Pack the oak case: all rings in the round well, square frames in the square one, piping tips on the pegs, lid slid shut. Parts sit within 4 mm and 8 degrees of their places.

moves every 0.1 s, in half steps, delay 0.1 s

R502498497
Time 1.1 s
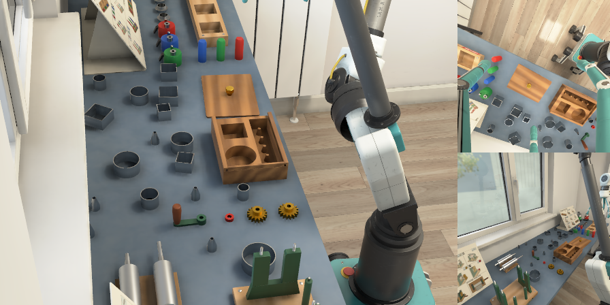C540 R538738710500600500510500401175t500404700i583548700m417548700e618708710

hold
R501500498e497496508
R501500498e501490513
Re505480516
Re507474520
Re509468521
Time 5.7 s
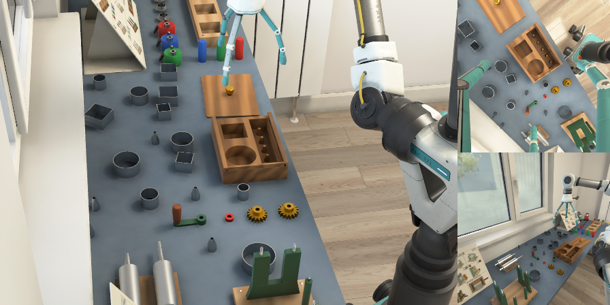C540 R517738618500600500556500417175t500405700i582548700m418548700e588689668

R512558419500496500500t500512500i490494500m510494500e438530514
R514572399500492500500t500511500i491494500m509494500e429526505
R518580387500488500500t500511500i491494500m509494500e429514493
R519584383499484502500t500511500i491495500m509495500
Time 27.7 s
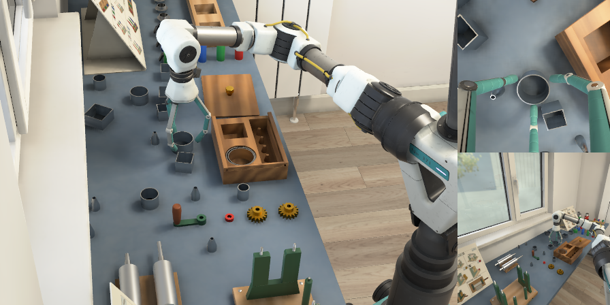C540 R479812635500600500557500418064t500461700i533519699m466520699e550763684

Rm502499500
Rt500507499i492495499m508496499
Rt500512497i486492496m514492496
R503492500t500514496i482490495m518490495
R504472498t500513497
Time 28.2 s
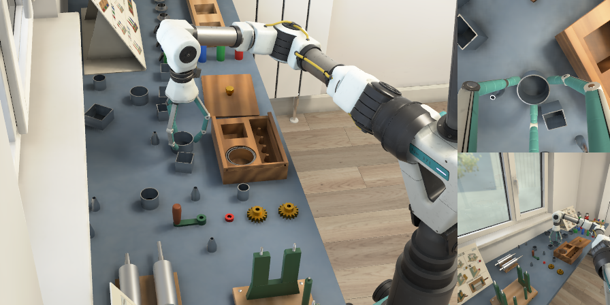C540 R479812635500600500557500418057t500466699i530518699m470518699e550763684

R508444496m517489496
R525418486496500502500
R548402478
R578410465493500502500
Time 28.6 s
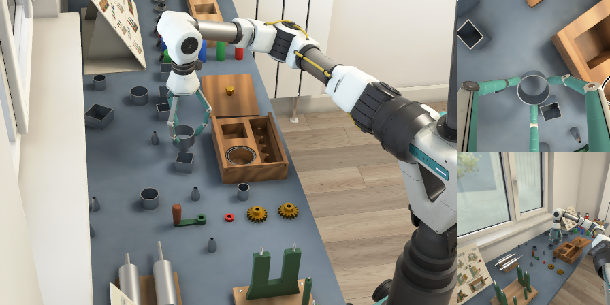C540 R481802633499600499557499418056t500466699i529518699m470518699e550762683

R600430454492500504500e525506516
R615456448492500504500e540510524
R624476445490500503500e547516524
R626488443490500503500e545524520
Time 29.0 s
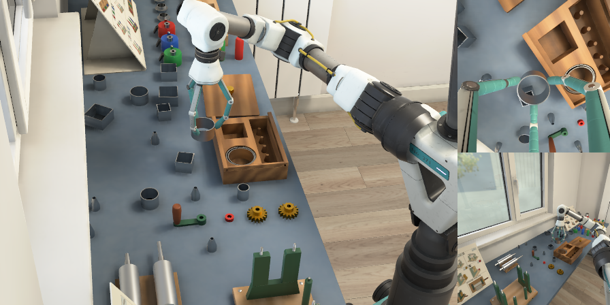C540 R498793626496600495557498418056t500466699i529518699m470518699e554764686

R623498443490500503500e545528520
R608508450
R587518459
R552516473497498498500
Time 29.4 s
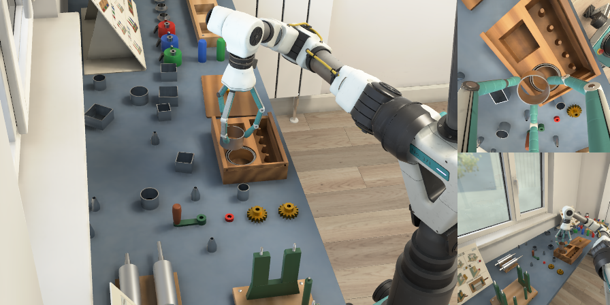C540 R516794617494599491557496418056t500466699i529518699m470518699e560768688

R527508487
hold
hold
hold
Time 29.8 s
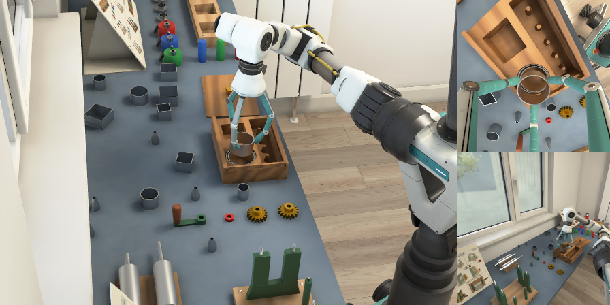C540 R519796616495599490557494418056t500466699i529518699m470518699e561769689

R502510497
R504522495
R504526495
R505520496499500502500
R503512500
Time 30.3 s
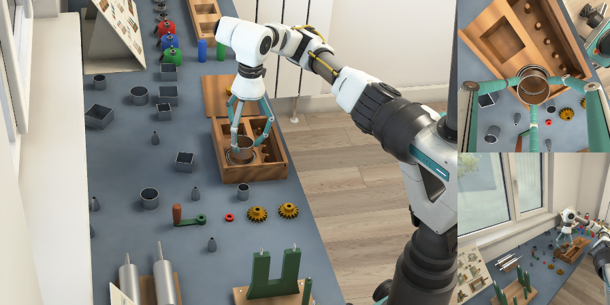C540 R519799615495599490558494418056t500466699i529518699m470518699e563770689

R504510501
R505510504
R506510502
R503512500507500498500
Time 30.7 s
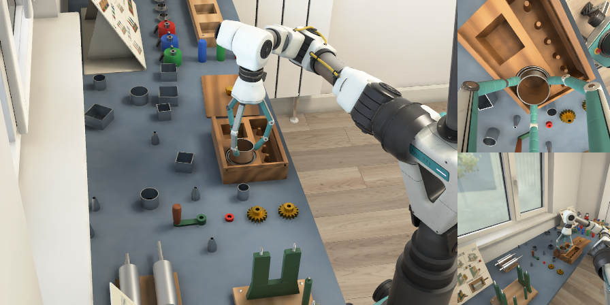C540 R519801616495599489557494418056t500466699i529518699m470518699e565771690

R499516494512500494500
R496518492516500492500
R493518492516500492500
R495512496512500494500
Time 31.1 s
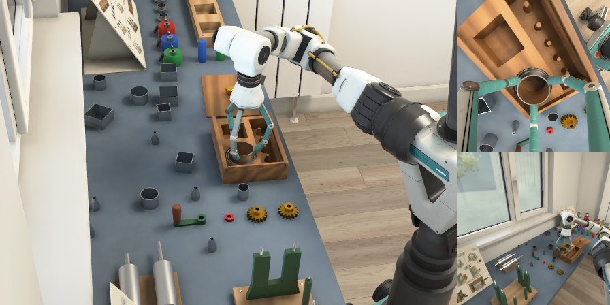C540 R519805615498600495557497418056t500466699i529518699m470518699e560768688

Rt500509499i487493497m513492497
R501502498t500503499i496497499m504497499
Rt500499500i501500500m499500500
Rt500499500i501501500m499501500
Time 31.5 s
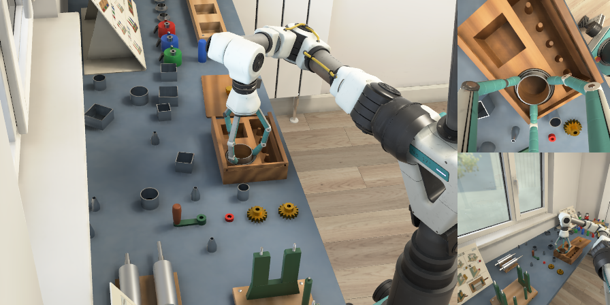C540 R518806615500600499557499418058t500465699i530518699m469518699e558767688

Rt500499500i501501500m499501500
Rt500498500i502501500m498501500
Ri503501500
hold
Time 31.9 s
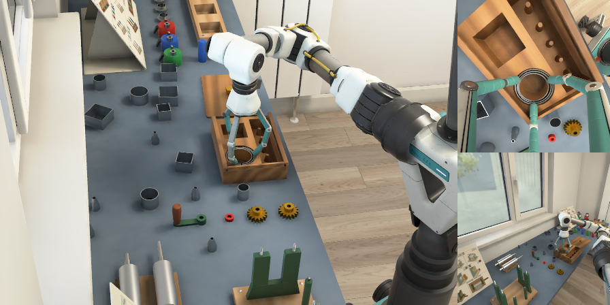C540 R518806615500600499557499418063t500463699i533519699m467519699e558767688

Rt500498500
hold
Rt500497500
Rt500497501
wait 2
R493478510
R478462524t500496500
R451458551500498500500
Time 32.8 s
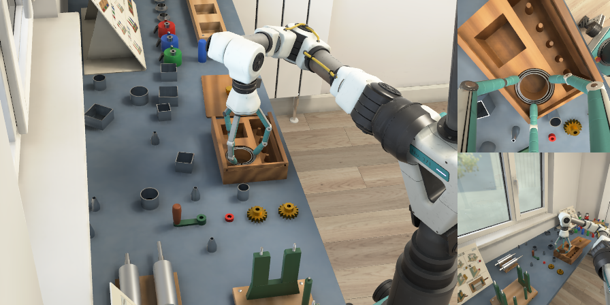C540 R517804617500600499557499418066t500460699i534520699m466519699e558766688

R429470574500492500500t500500499e511498505
R411484591500486500500t500501500e516496509
R404494601502482501500i501500500e512494507
R403498603502478501500e503494502
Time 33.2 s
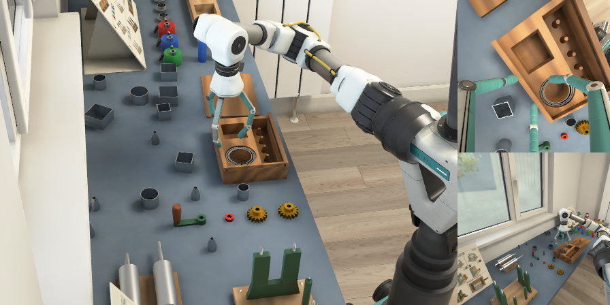C540 R504800630501600499562498422066t500460699i534520699m466519699e559766688

R400500603502476501500
R403500603502476501500
R403500603502474504500
R403502603502474504500
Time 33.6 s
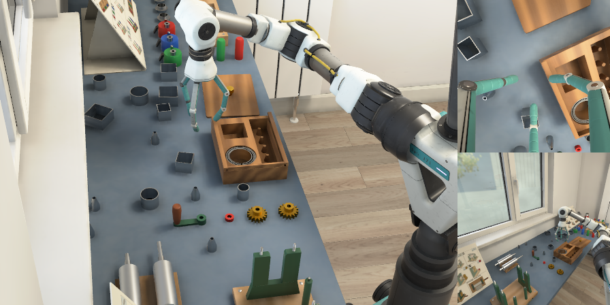C540 R487801646501600499572498431066t500460699i534519699m466519699e557765687

R401502601502474504500
R401500601503474502500
R401500601503474502500
R400498603502474504500
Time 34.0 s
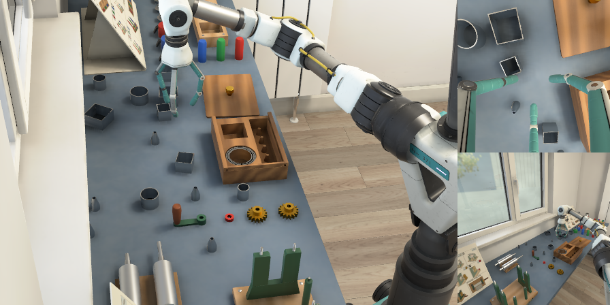C540 R471802663501600499581498442066t500460699i534519699m466519699e551761684

R400500603502476504500
R401502601502478504500
R404502598503480502500
R415504586503484502500
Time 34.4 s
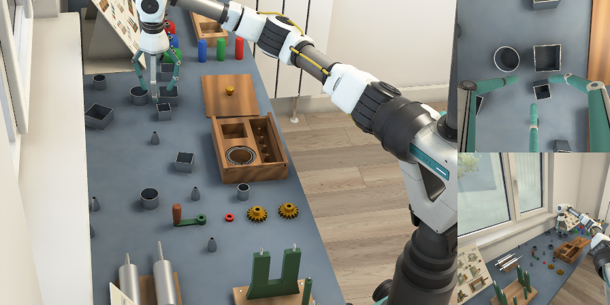C540 R454803679501600499588498453066t500460699i534519699m466519699e540754677

R430506573
R457504545
hold
R495496506
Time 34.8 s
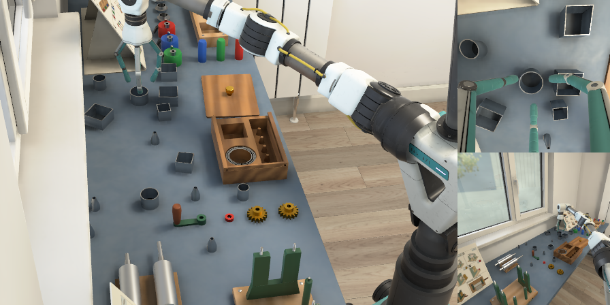C540 R444804689501600499590499457066t500460699i534519699m466519699e531748667

hold
R504496498
hold
R506508495
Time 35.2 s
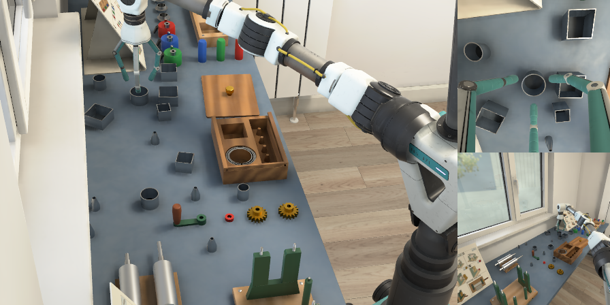C540 R444804689500600500590500457066t500460699i534519699m466519699e531748667

R505528494502498501500
R504542491t500501500i499500500m501499500
R505544494t500506499i493496499m507496499
R506532495t500502500i498499500m501499500
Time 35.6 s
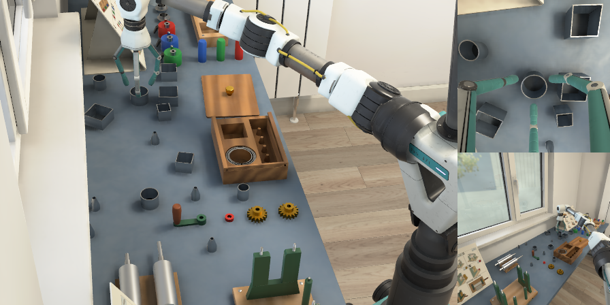C540 R444810689500600501590500457061t500462699i532518699m469518699e532750669

Rt500503500i496498500m504498500
Rt500499501i502501501m497502501
hold
Rt500504500i496498500m504498500
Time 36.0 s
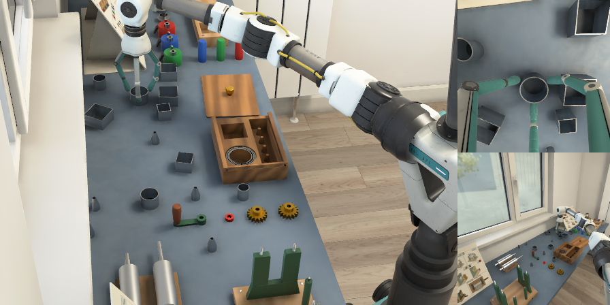C540 R444812689500600501591501457060t500463700i531518699m468518700e532751670

Ri496498500m505497500
Rt500505500i496498500
Ri497498499m503498499
Rt500507498i490494497m510495497
Rt500512497i484491496m516491496
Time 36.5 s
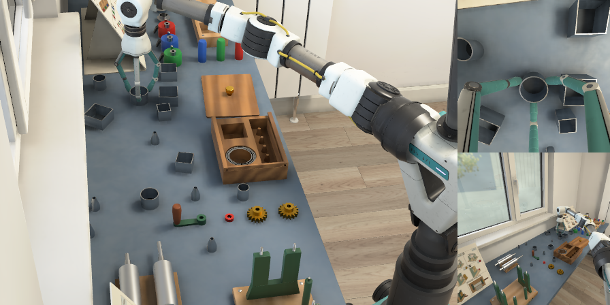C540 R444812689500600501590500457051t500468700i527516699m472516699e532751670

R505482496t500513496i483491495m517490495
R508458496t500512497
R520432483
R540416462497500500500
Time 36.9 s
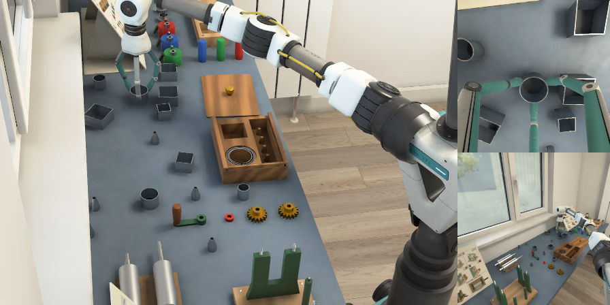C540 R444809688500600501590501457048t500470698i526515699m473516699e533750670

R565420438
R584438422496500499500
R590460417
R584478422496500499500
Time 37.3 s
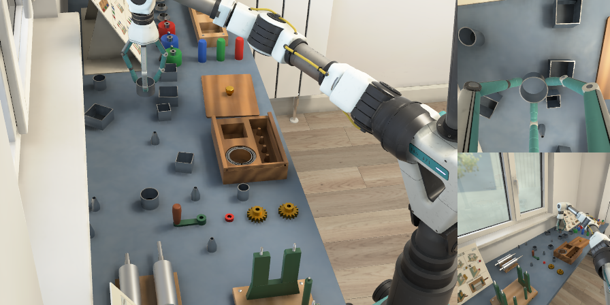C540 R453798679499600499590501457048t500470698i525515698m474517699e541755678

R573488430i486491496m516488495
R572494431494500498500e534528525
R580494424494500498500
R591492413492500497500i486492496m515487495
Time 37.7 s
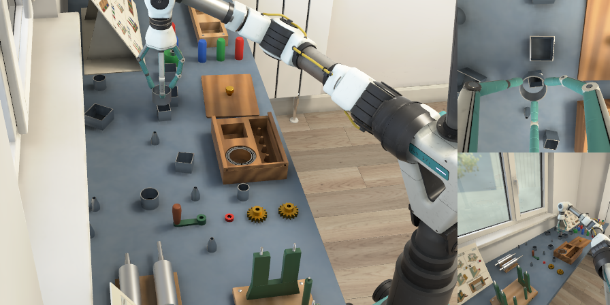C540 R465796667499600498590500457048t500469698i525515698m474517699e548761682

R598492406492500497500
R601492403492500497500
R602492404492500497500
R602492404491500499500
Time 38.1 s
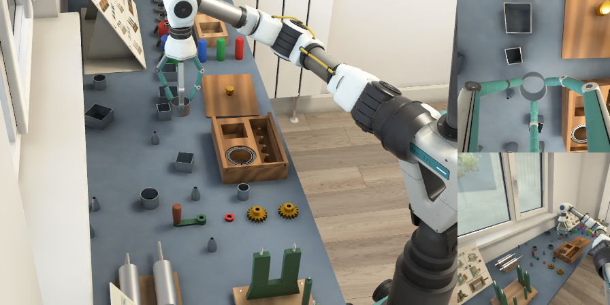C540 R481795653500600495590498457048t500469698i525515698m474516699e556763687

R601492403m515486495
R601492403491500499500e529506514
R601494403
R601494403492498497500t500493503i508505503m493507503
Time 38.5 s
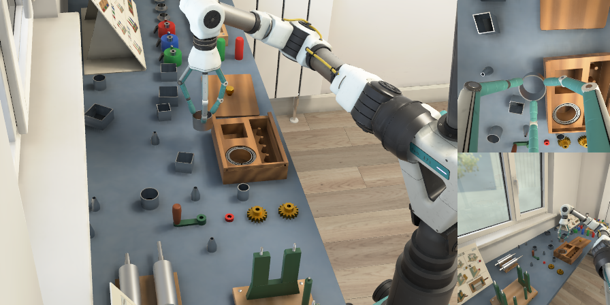C540 R497794637499600491590497457022t500480696i514508695m485505695e561765689

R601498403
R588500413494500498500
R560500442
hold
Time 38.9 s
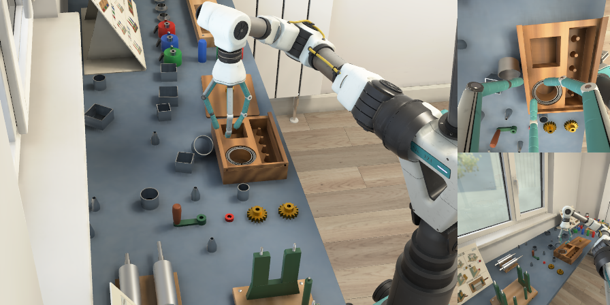C540 R512794622500599489590495458046t500470700i525515699m475514699e562766689

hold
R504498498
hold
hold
